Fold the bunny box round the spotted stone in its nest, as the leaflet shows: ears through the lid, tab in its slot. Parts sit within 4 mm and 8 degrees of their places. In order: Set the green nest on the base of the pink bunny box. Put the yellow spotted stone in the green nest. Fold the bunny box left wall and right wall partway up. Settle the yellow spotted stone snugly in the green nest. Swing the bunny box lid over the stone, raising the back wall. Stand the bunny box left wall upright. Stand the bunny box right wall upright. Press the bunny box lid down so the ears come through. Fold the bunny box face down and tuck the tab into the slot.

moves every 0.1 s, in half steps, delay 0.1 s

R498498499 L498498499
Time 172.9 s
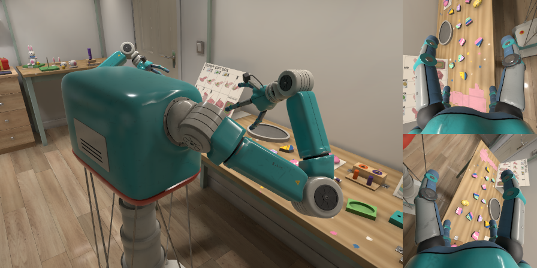C526 R538574461456555571586504550126t500427623i572500623m500572623r428500623e569604381 L449586585572564474466499406126t500573623i573500623m500427623r427500623e363591560

B500500495
B500500481
L501496498 B500500461
R500498496 B500499446
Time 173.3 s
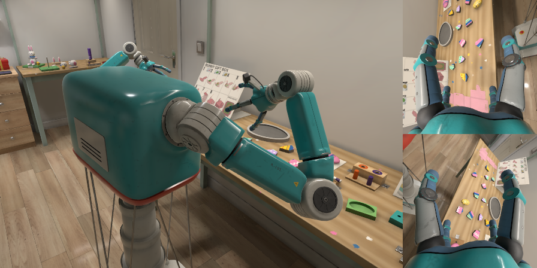C526 R538574458459555573588504547126t500427623i572500623m500572623r428500623e567604379 L453586585571564471463499407126t500573623i573500623m500427623r427500623e365591562

L504498500 B500498439
B500497438
B500495446
B500494460
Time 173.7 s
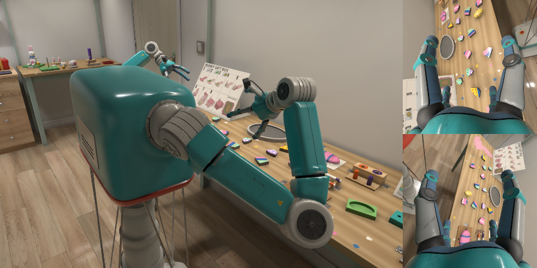C526 R539574443472555579595504531126t500427623i572500623m500572623r428500623e555604360 L477586583565564459448499415126t500573623i573500623m500427623r427500623e386591574

B500492478
L497498501
R496496502
L494496498
